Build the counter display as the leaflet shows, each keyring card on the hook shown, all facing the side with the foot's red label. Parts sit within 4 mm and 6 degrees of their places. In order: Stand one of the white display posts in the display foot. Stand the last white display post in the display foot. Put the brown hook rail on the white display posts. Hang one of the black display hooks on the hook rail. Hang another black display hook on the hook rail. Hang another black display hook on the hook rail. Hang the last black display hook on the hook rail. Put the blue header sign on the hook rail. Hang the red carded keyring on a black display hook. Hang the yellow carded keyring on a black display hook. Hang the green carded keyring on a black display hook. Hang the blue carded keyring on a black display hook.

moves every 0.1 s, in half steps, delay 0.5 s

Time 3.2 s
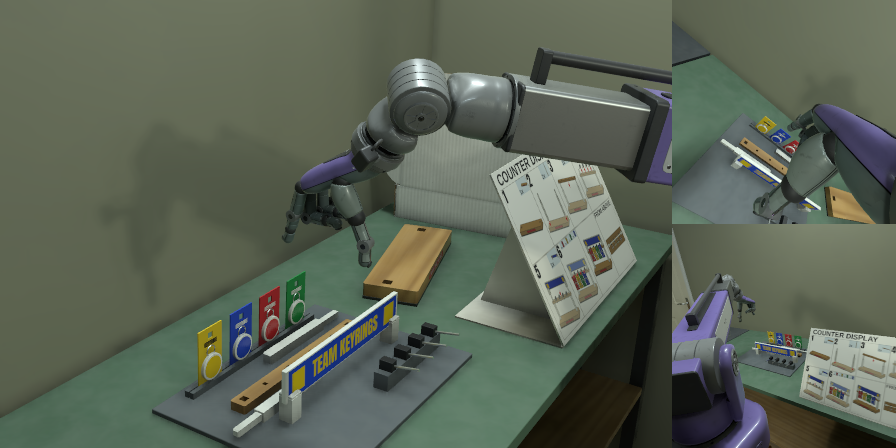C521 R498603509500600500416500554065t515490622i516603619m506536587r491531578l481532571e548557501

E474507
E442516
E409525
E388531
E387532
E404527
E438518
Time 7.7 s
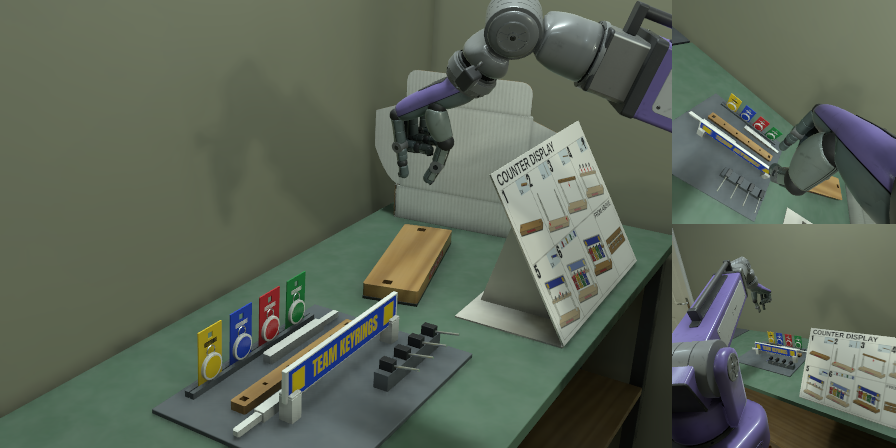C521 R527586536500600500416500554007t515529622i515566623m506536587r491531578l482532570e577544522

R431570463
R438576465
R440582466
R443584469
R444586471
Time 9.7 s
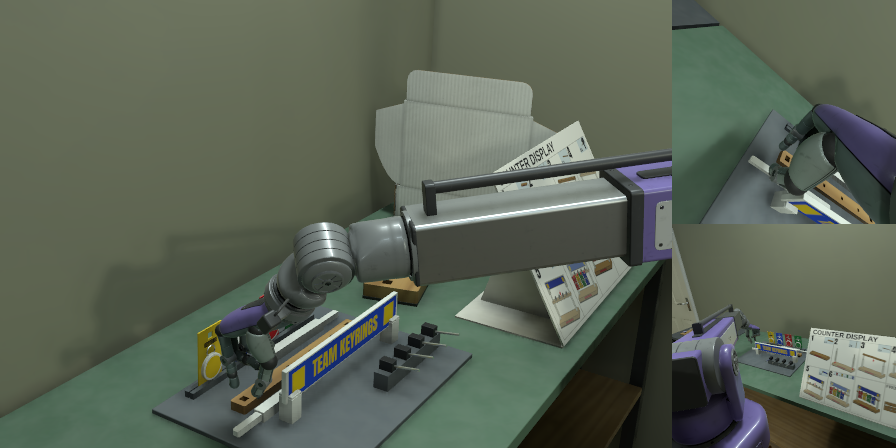C521 R473652507501600500417501556007t515529622i515566623m506536587r491531578l482532570e523597498

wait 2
R501512501
R501528501
R501538501
R503536500
R503530500
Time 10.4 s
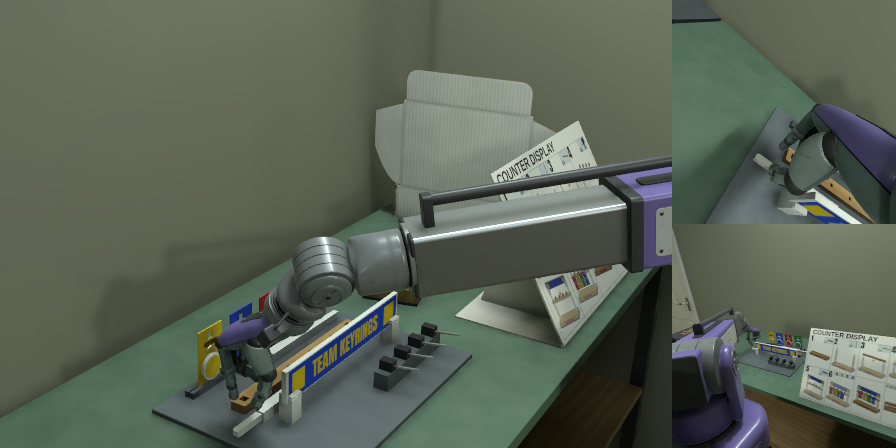C521 R473655507500600500417500555007t515529622i515566623m506536587r491531578l482532570e523601497

R503524500
R501512501
hold
Rt501500500
hold
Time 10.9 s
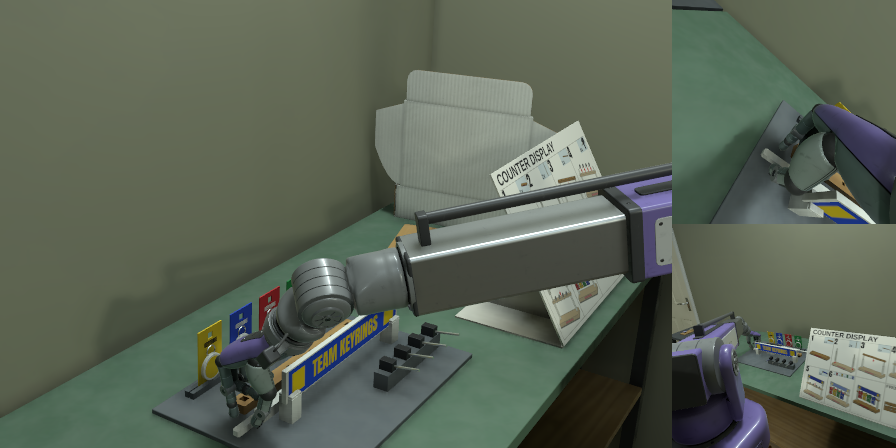C521 R473663507500600500417500555007t515529622i515566623m506536587r491531578l482532570e522607498

hold
Rt500502500i500498500
Rt500505500i501495499
hold
Rt500505500i500498500
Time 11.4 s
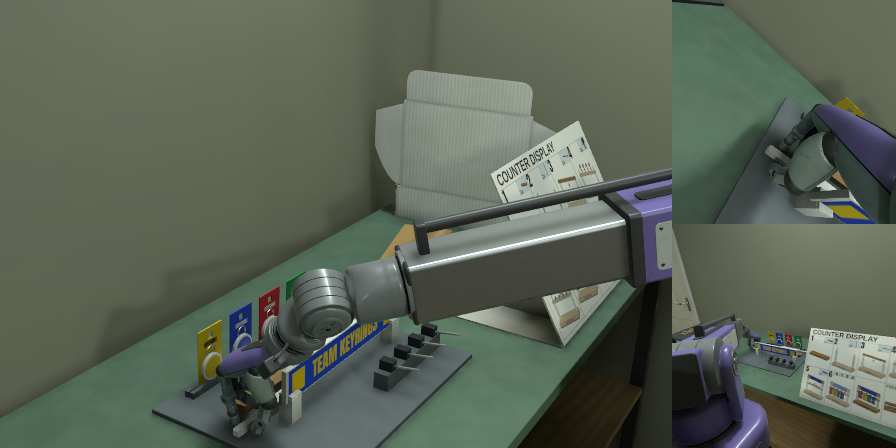C521 R473665507500600500417501555007t515529622i515566623m506536587r491531578l482532570e522610498

Rt500505500i499502501
Rt500505500
Rt500505500i500499500
Rt500506499i500496499
Rt500506499i501495499
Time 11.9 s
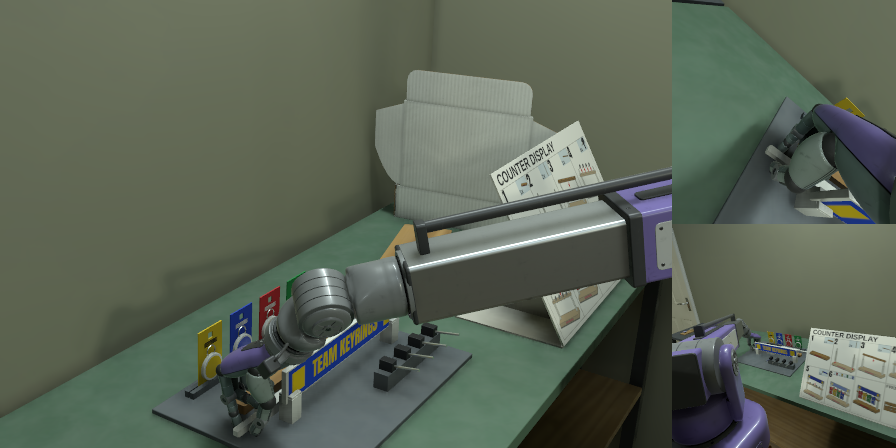C521 R473665507500600500417501555002t515532622i516561622m506536587r491531578l482532570e522610498

hold
Rt500502499i499505501m500500499
Rt501506497i500501500m500499497r500499497l501500498
Rm500498496r500499496l501499496
Ri500497499m500498496r500499496
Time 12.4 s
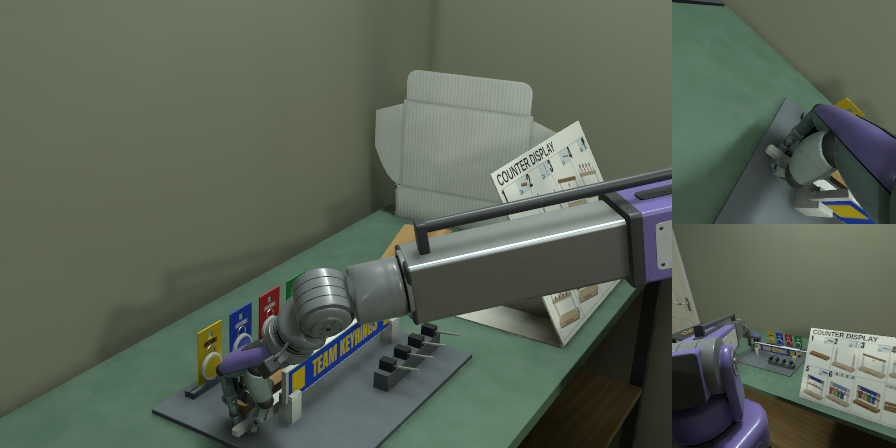C521 R473665507500600500417501555000t515537622i516561622m506536587r491531578l482532570e522610498

Rt500504499m500498496r500499496l502499496
Ri500497500m500498496r500499496l502500496
Rm500498496r500499496
Rm501498496r500499496l501500498
R504490501t500505499i501496499m501499496l500500499
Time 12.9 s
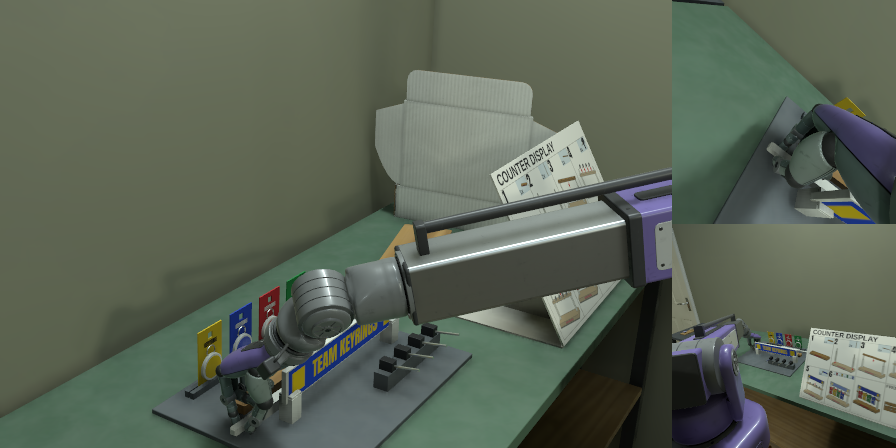C521 R472666507500600500417501555000t515540621i516563622m506535585r492530575l482532567e522610498

R506474503t500506499m501499496r500500497l500500499
R507452507m500499496
R510428516m500499496
R517412523m500499496r500500498
R523406533m500499496
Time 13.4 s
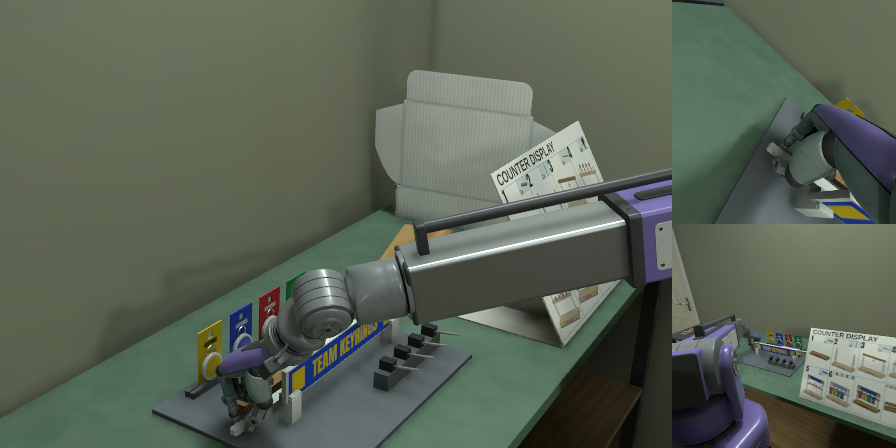C521 R472666507500600500417500555000t515540621i516562622m506534582r492529571l483531562e522610498

R530408543
R534416553
R540426562
R545436567
R547448569
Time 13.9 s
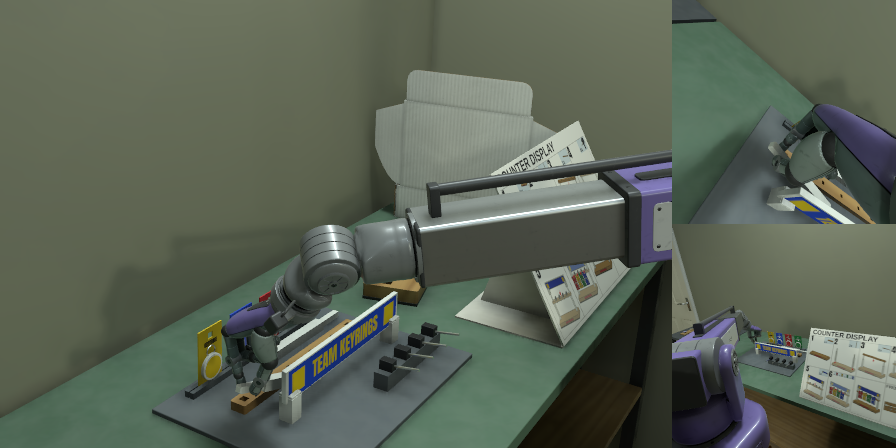C521 R475650510500600500417500555000t516541622i516562622m507534578r492529569l483531561e525598500

R544462563
R537472556
R533482549
R530486546
R527490543
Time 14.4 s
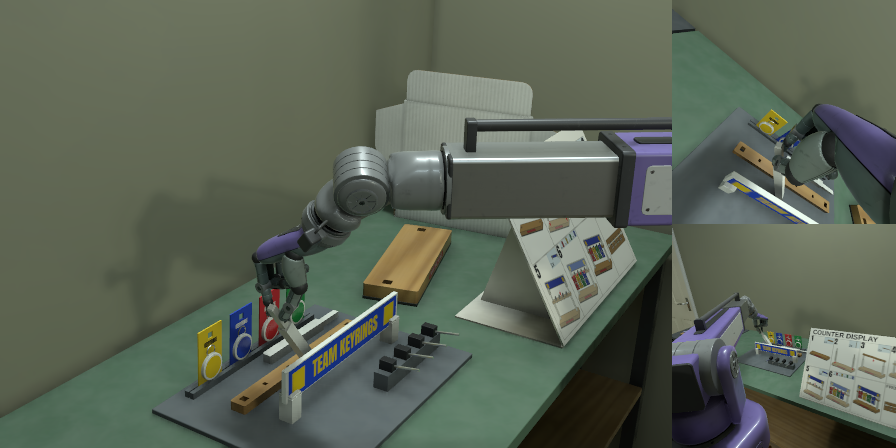C521 R484631525500600500417500555000t515541622i516562622m507534576r492529569l483531561e534581512

R528492540
R526496536
R525496534
R522494532
R518488527
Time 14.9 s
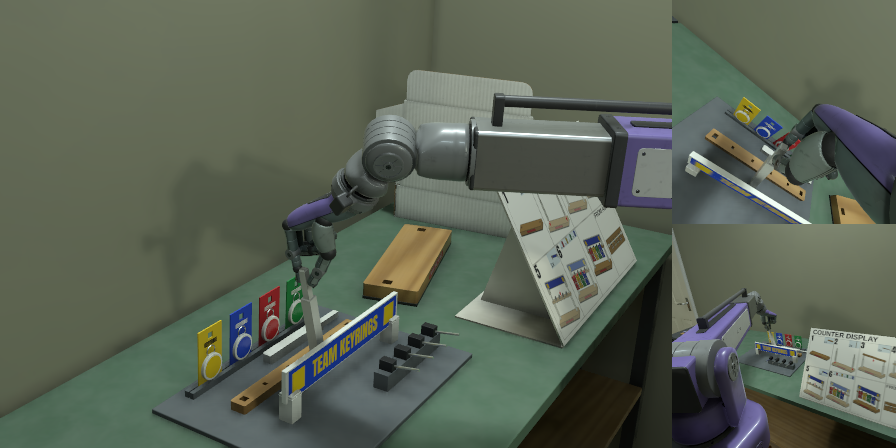C521 R493626538500600500417500555000t515542621i516561622m506534576r492529569l483531561e543576523

R511480514
R504478504i500498500
R503486500
hold
Rt500505498i500496499
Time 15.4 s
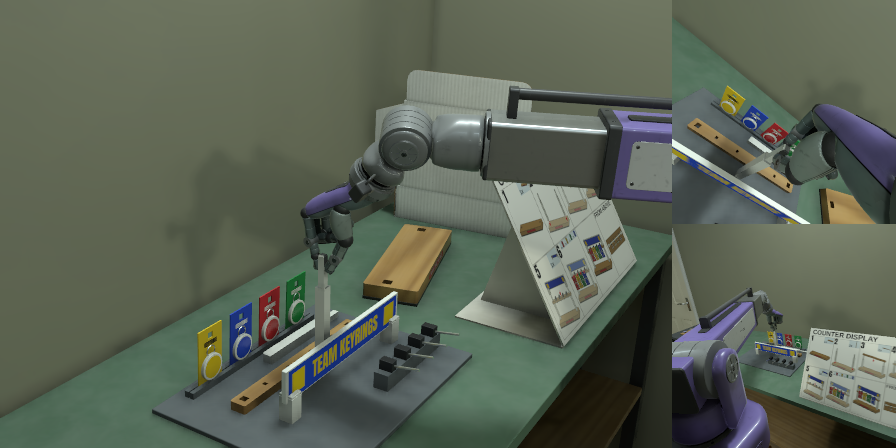C521 R499625547500600500417500555000t516543621i516561622m506534576r492529569l483531561e549575531

Rt500506498i500495499
R501496501
R503482503
R504462507
R512444527500498500500
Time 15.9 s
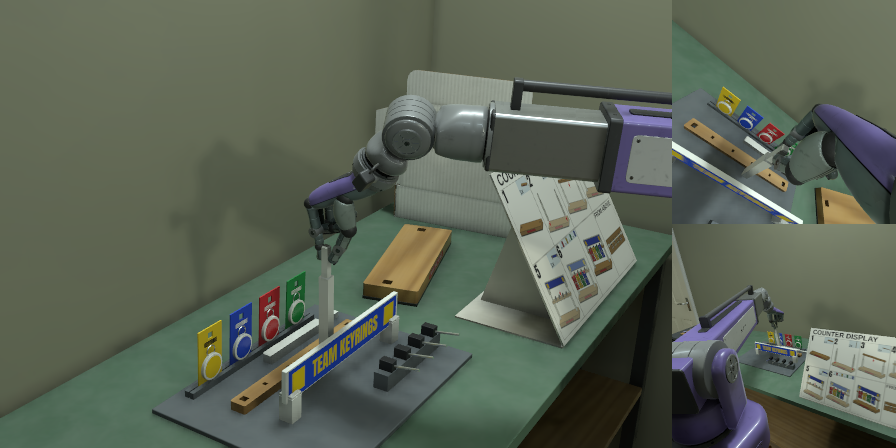C521 R500622548500600500417500555000t515542622i516561622m506534576r492529569l483531561e550573532

R523434556499496501500
R531440581499494501500
R536454595499494501500
R539468604499496501500
R542474607499496501500
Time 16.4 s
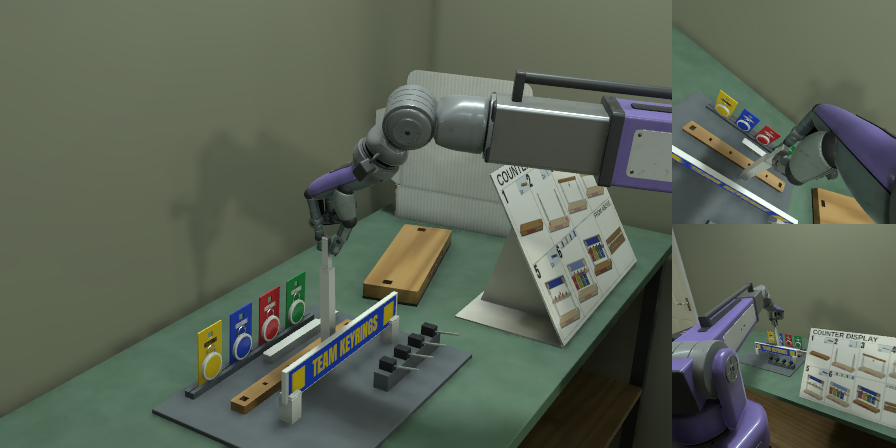C521 R500617548500600500417500555000t515541622i516562622m506534576r492529569l483531561e550570532

R540478608499494501500
R542480610500494500500
R542482610500494500500
R542482610499494501500
R542482610499494501500t501508497i501495499
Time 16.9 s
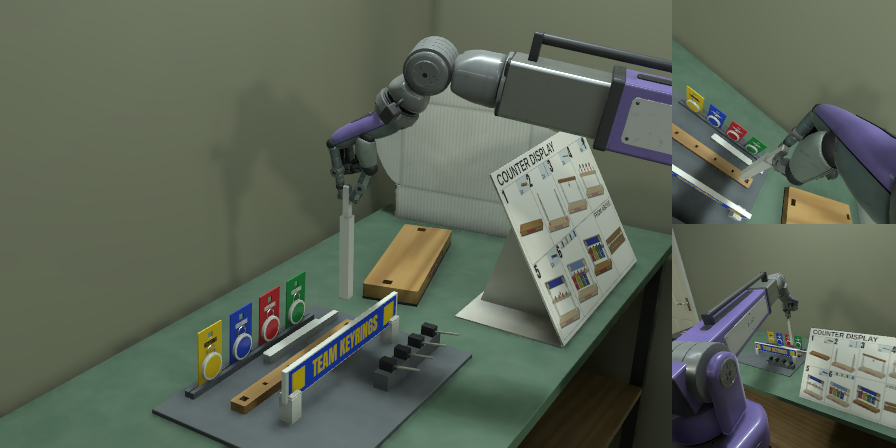C521 R508605570499600498414500552000t515541622i516562622m506534576r492529569l483531561e557559550

R542484610500496500500
R540486608500496500500
R540486608499494499500
R542486607497494500500
R542488607499494501500
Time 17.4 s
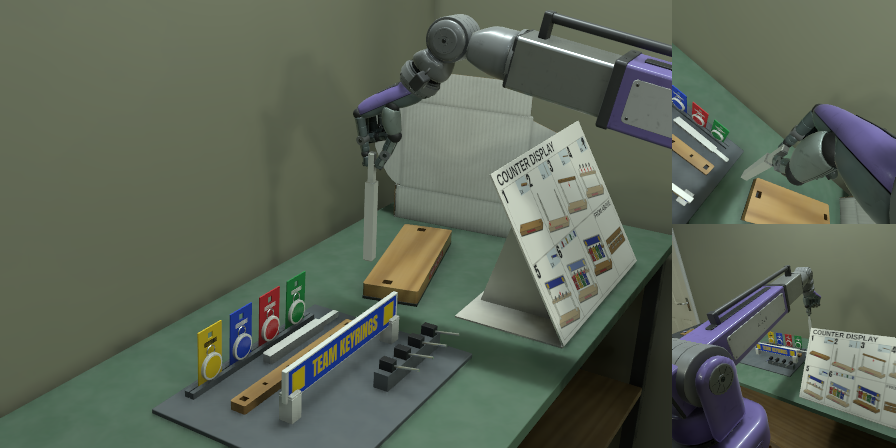C521 R518601598499600497411500546000t515541622i516562622m506534576r492529569l483531561e566556575

R542490610
R540492608500496500500
R542494610500494500500
R542496610499494501500
R542500607499494501500
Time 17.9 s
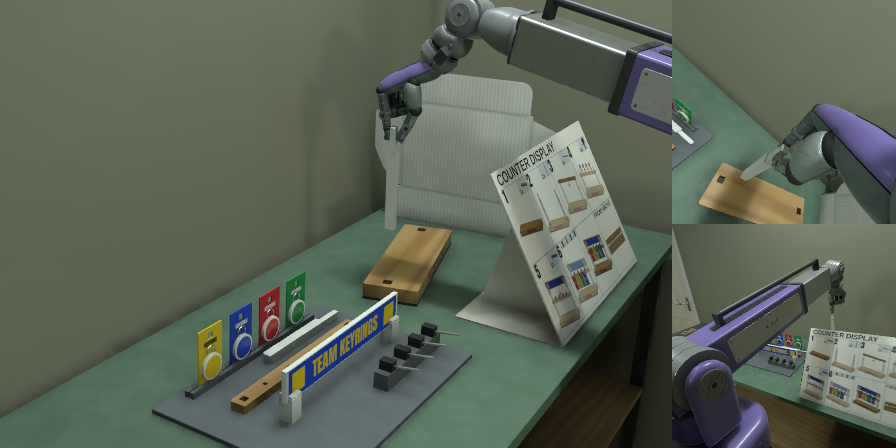C521 R528598626499600495409501542000t515541622i516562622m506534576r492529569l483531561e573552601

R542506607499494501500
R539520604500494500500
R538534597500496500500
R528558573500498500500
R518576541
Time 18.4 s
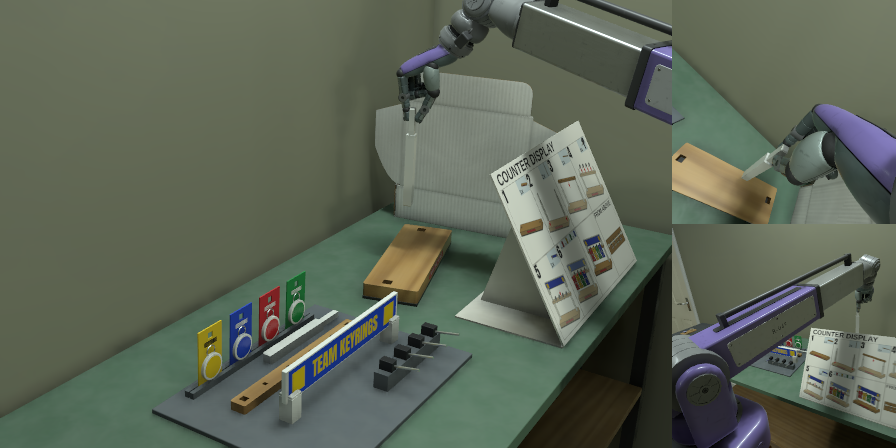C521 R538597654498600494407501537000t515541622i516562622m506534576r492529569l483531561e581551628

R507572513
R504550501500500500500
R503526497
hold
hold
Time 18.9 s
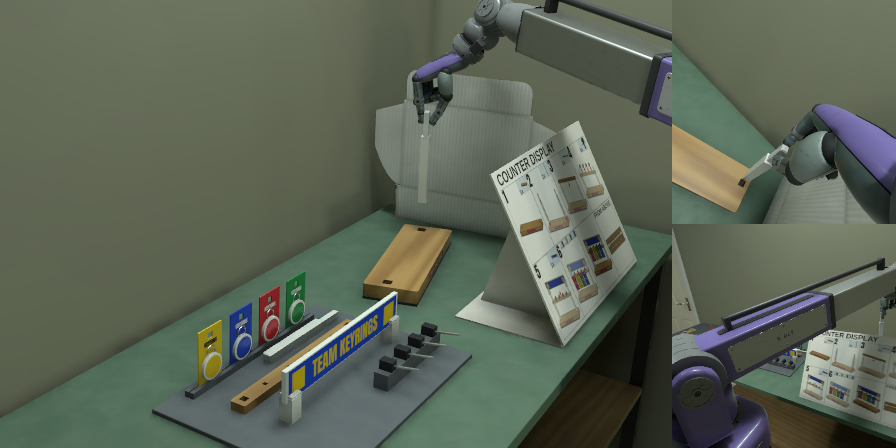C521 R547606677498600492406501533000t515541622i516562622m506534576r492529569l483531561e588557652

hold
hold
hold
R500496497
hold
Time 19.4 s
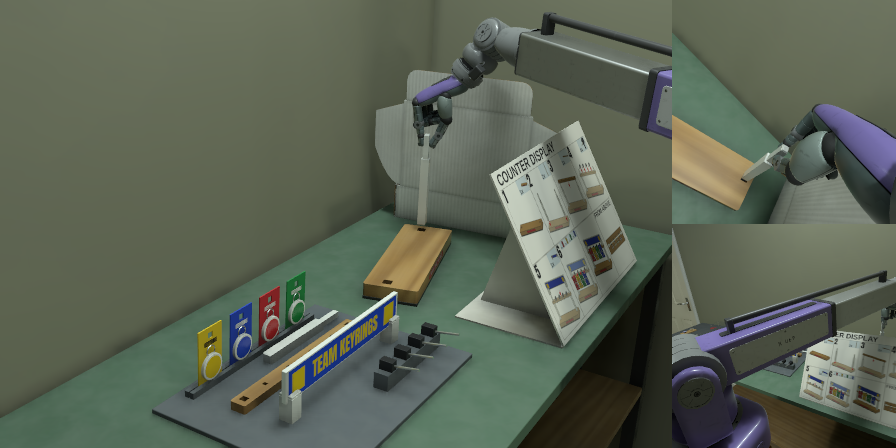C521 R547616678499600492406501533000t515541622i516562622m506534576r492529569l483531561e589568654

R500498497
hold
hold
hold
hold
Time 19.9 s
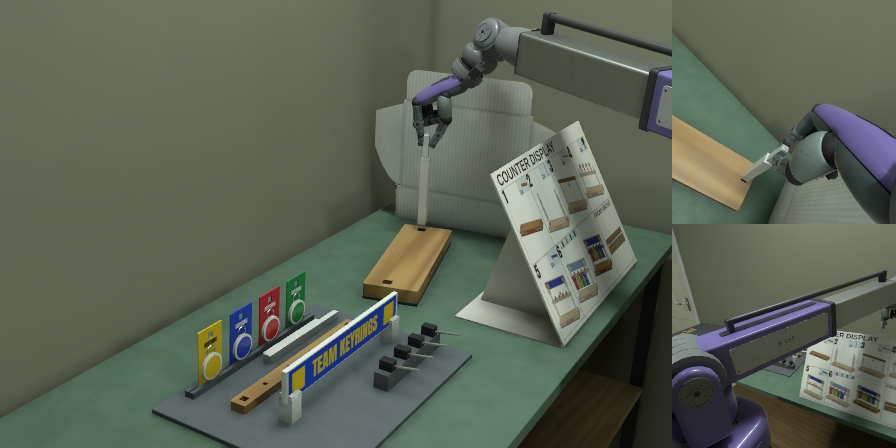C521 R547616677499600492406501533000t515541622i516562622m506534576r492529569l483531561e589567654

R501500499
R503502500
R503502500
R504502501
R504502501
R503504503
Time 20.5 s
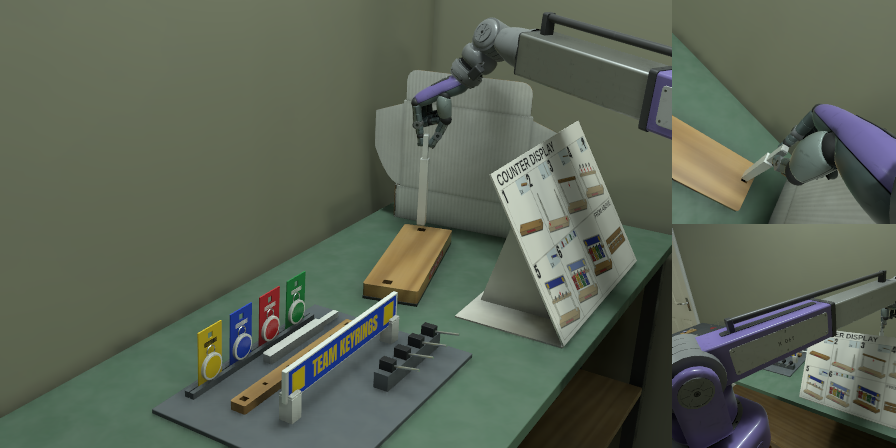C521 R547616677499600492406501533000t515541622i516562622m506534576r492529569l483531561e588567654

R501504501
R503504500
R503504500
R503504500
R501504499
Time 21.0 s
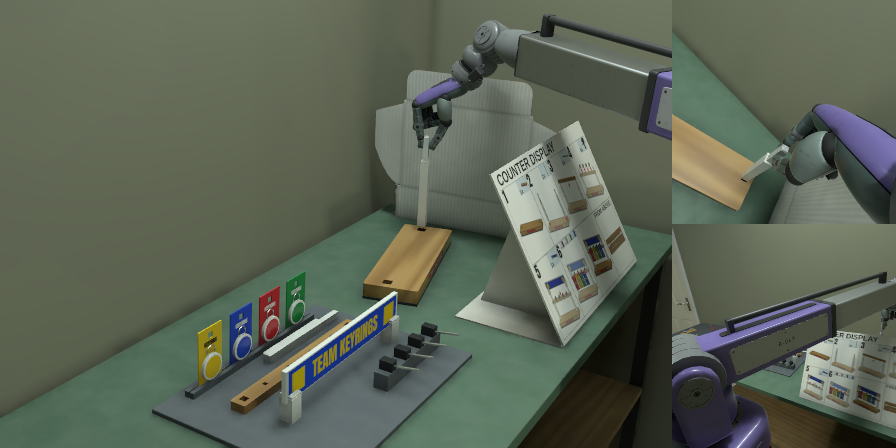C521 R547617678499600492406501533000t515541622i516562622m506534576r492529569l483531561e589569654

R503504497
R503506497
hold
hold
hold
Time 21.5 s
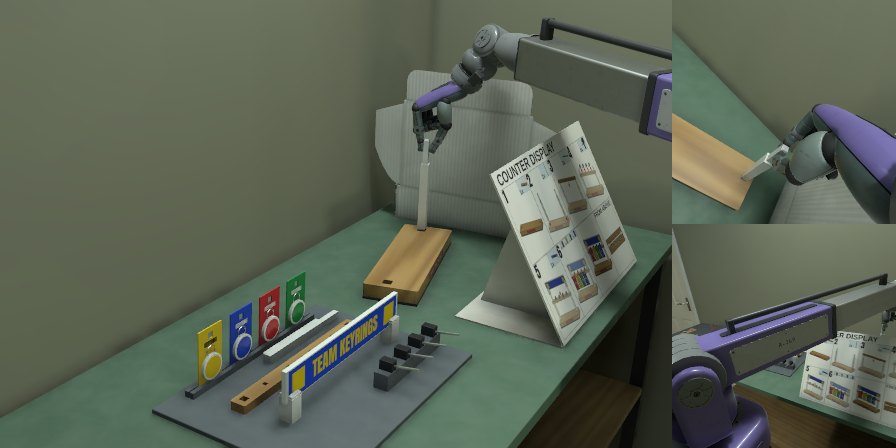C521 R547619678499600492406501533000t515541622i516562622m506534576r492529569l483531561e589570655

R501504501
R501512504
R501516504
R500516503
R501516501
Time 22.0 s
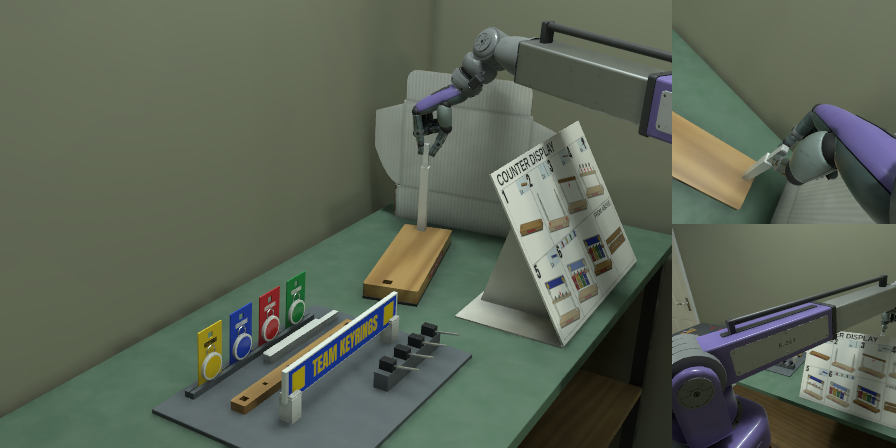C521 R548621678499600492406501533000t515541622i516562622m506534576r492529569l483531561e589571655

R501512499
hold
R501500499
hold
hold
